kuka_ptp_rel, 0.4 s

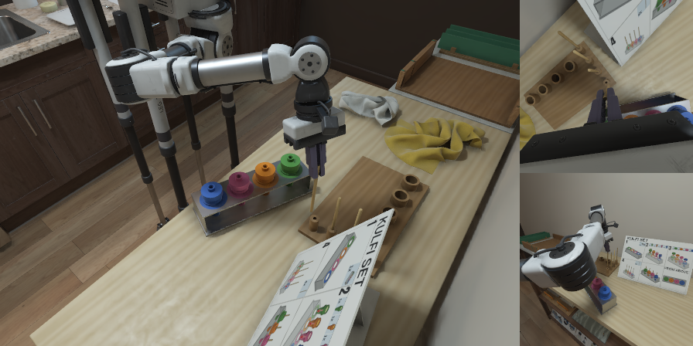R joints 74 101 -75 105 -89 92 56, 740 -188 1067, 26 -12 -96, -41 -91 0, 6. Torso joints 647. Base. Camera 970 -626 1553, -46 53 -71, 76 65 -2

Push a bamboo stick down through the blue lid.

PTP_REL {A1 12.49, A2 1.45, A3 6.68, A4 7.58, A5 5.32, A6 4.00, A7 1.84}
GRIP(0.0)
